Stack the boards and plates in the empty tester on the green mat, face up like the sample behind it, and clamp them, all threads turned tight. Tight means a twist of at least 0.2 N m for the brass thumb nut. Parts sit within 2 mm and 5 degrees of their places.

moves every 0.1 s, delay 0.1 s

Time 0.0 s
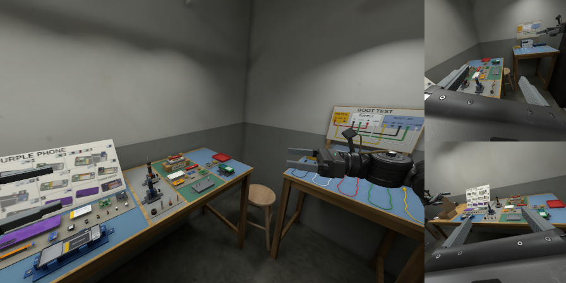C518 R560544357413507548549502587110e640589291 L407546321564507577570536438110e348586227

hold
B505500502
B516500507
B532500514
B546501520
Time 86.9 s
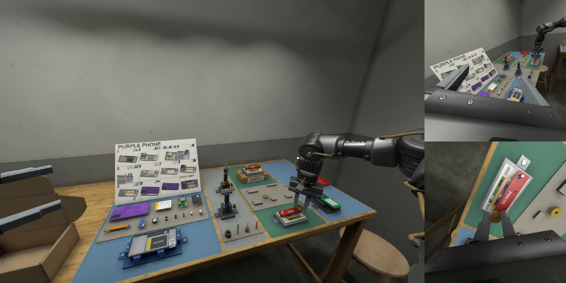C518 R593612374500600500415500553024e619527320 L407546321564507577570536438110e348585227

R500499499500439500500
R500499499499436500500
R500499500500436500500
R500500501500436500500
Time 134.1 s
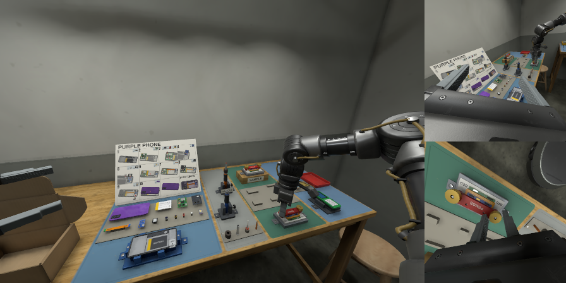C518 R572613368500600500455500411032e609519324 L407546321564507577570536438110e348586227

R500500499500439500500
R500500500500439500500
R500500500500439500500
R500500500500438500500
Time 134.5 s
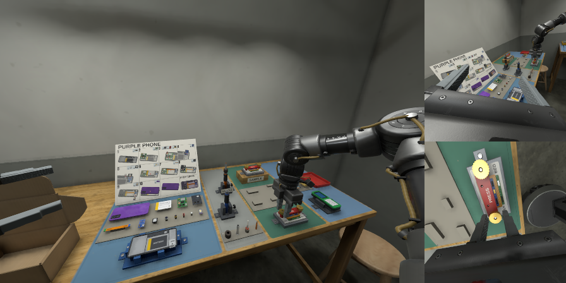C518 R572613368500600500532500405032e607517324 L407546321564507577570536438110e348586227

R500500500500438500500
R500500499500439500500
R500500500500439500500e497494499
R500499500500439500500
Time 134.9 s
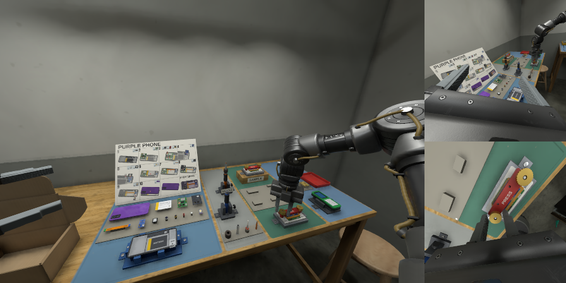C518 R572613368500600500591500458032e605513324 L407546321564507577570536438110e348586227

R500500500500439500500
R500500500500440500500
R500500500500439501500
R500499500500439501500
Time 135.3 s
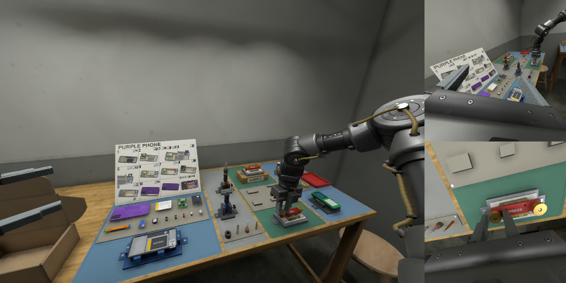C518 R572613368500600500593500536032e602511324 L407546321564507577570536438110e348586227

R501500500500439500500
R500500500500439500500e495495499
R500500500500439500500e501501500
R499500500500439500500
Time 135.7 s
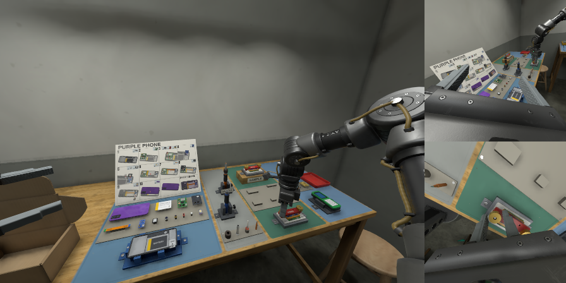C518 R572613368500600500538500592032e599508323 L407546321564507577570536438110e348586227

R501500500500439500500e502501500
R501500499500439500500
R500500500500464500481e503502500
R500500500500507500500
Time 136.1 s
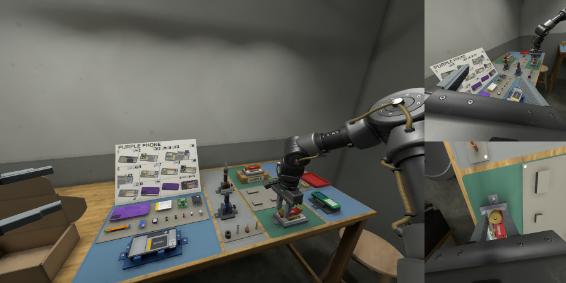C518 R572613368500600500461500592032e600508323 L407546321564507577570536438110e348586227

R499500500500544500500
R500500500500561500500
R500500500500563500500
R500500500500564500500
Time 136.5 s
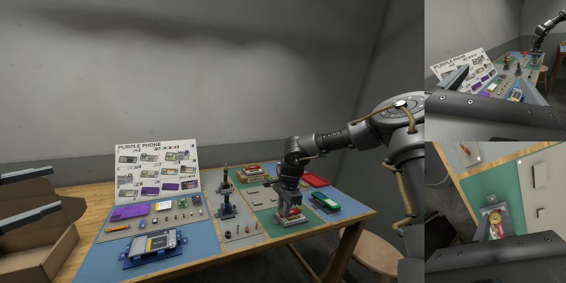C518 R572613368500600500493500600024e602510323 L407546321564507577570536438110e348586227

R500500500500564500500
R500500500500564500500
R500500500500563500500e509511500
R500500500500563500500
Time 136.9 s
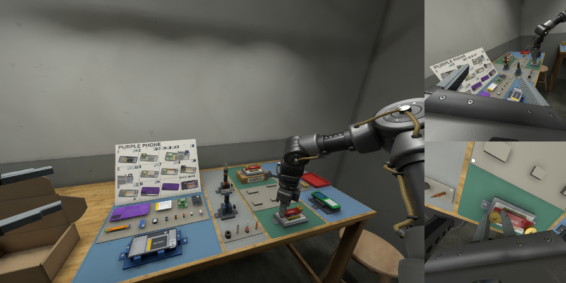C518 R572613368500600500569500572024e604513324 L407546321564507577570536438110e348586227

R500500500500563500500
R500500500500564500500
R500500500500563500500
R500500500500564500500
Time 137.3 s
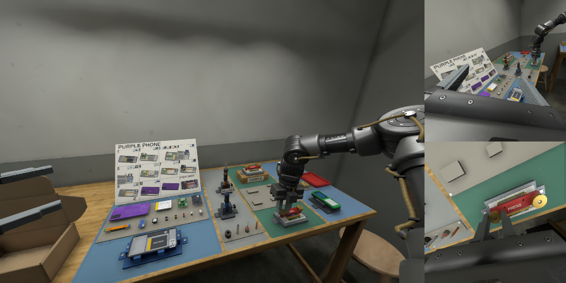C518 R572613368500600500600500498024e607516324 L407546321564507577570536438110e348585227

R500500500500559500500
R500500500500552500500e505507501
R500500500500545500500
R500499500500543500500
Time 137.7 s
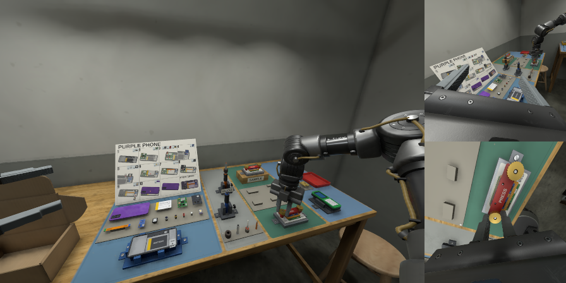C518 R572613368500600500570500428024e609519324 L407546321564507577570536438110e348585227

R500499500500540500500
R500499500500534500500
R500500500500499500500
hold
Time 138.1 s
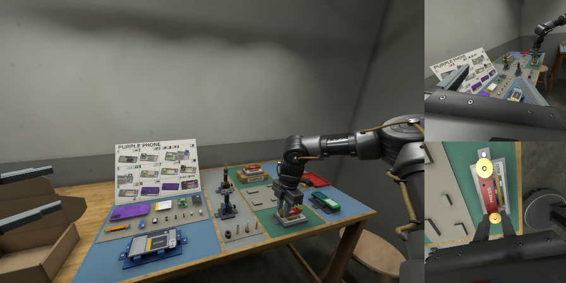C518 R572613368500600500525500403024e610521324 L407546321564507577570536438110e348586227

hold
hold
hold
R500500500500509500500
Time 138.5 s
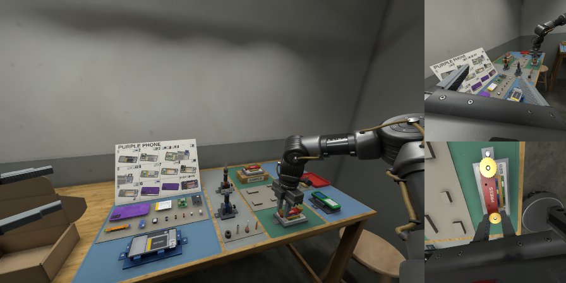C518 R572613368500600500536500407024e609520324 L407546321564507577570536438110e348586227

R500500500500518500500
R500500500500523500500
R500500500500520500500
R500500500500513500500
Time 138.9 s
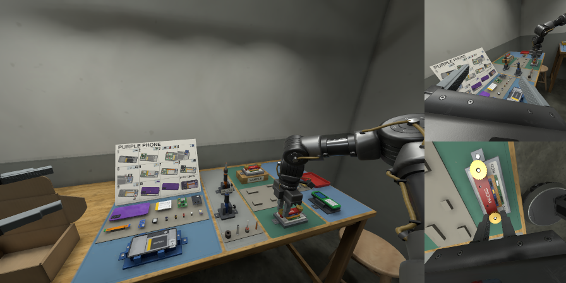C518 R572613368500600500516500401024e610520325 L407546321564507577570536438110e348586227

hold
hold
hold
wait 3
R500501500
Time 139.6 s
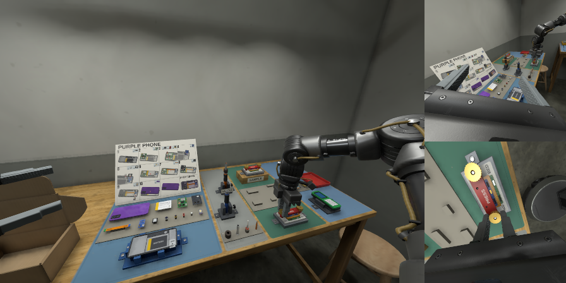C518 R572613368500600500509500400024e610521325 L407546321564507577570536438110e348586227

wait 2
R500501500500508500500
R500501500500515500500
R500501500500514500500
R500501500500508500500
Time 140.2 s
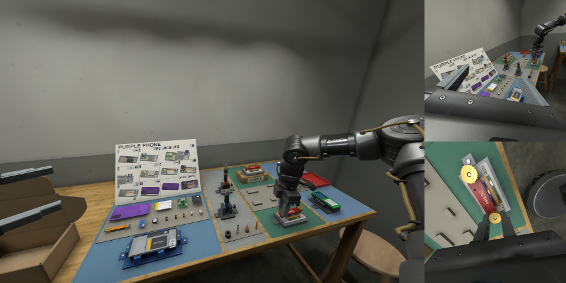C518 R572613368500600500498500400024e610521325 L407546321564507577570536438110e348586227

hold
hold
R500501500500502500511
hold
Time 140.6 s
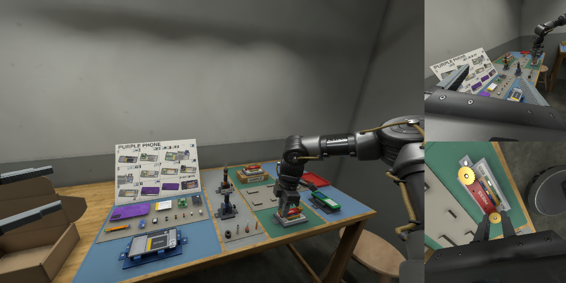C518 R572613368500600500496500400024e610521325 L407546321564507577570536438110e348586227

hold
hold
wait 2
R501490499
R500479499501500500500
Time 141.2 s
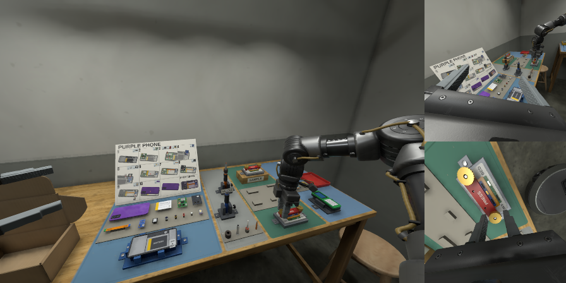C518 R572613368500600500494500400035e610521325 L407546321564507577570536438110e348586227

R500467498505500499500
R499462495510500498500e508479479
R499465493515500498500e514481474
R499471492518500498500e516486474
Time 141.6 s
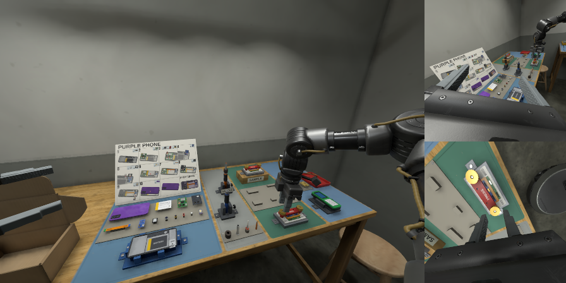C518 R572603367501600506494506400035e612516320 L407546321564507577570536438110e348586227

R499475492519500498500e515487475
R499476493519500497500e510484476
R499477492519500497500e507485478
R499478492517500497500e506488481
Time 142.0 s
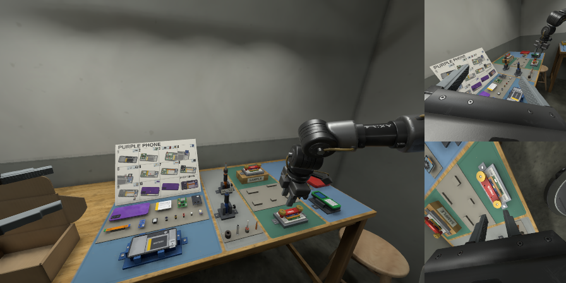C518 R571593364504595530495530405035e617510310 L407546321564507577570536438110e347586227

R499482494514500498500e503489485
R500487496509500499500e500489488
R500494498505500499500
hold
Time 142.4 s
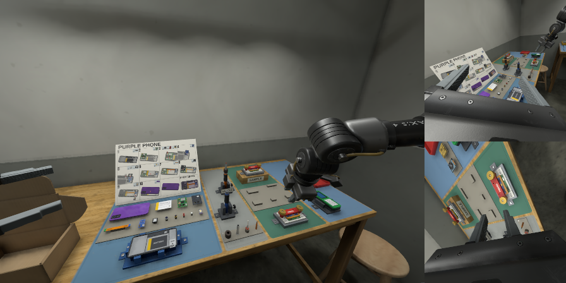C518 R571585362506587548496549413035e618505304 L407546321564507577570536438110e348586227

R500500500
hold
hold
hold
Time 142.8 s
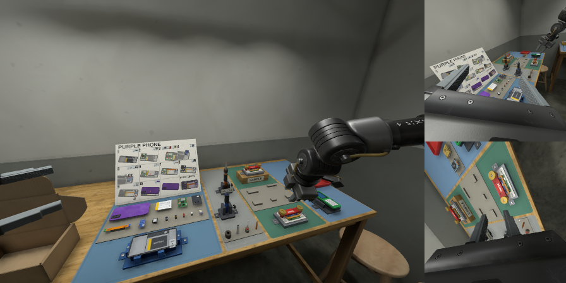C518 R571585362507587550496550413035e618504303 L407546321564507577570536438110e348586227

hold
hold
hold
hold
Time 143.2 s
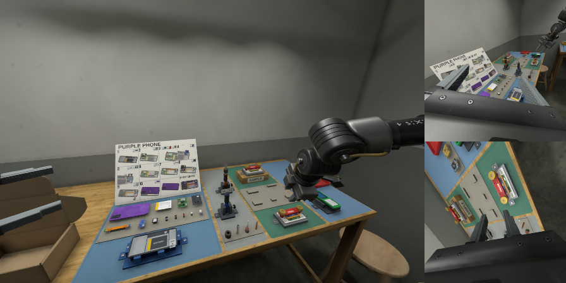C518 R571585362507587550496550413035e618504303 L407546321564507577570536438110e348586227

hold
hold
hold
hold
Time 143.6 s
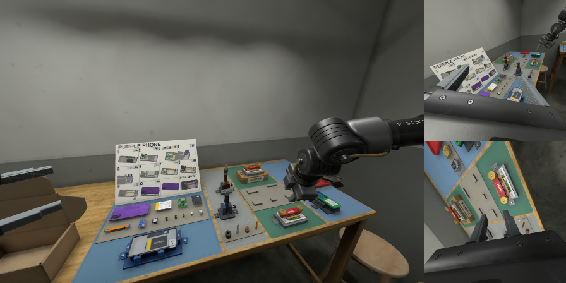C518 R571585362507587550496550413035e618504303 L407546321564507577570536438110e348586227

done
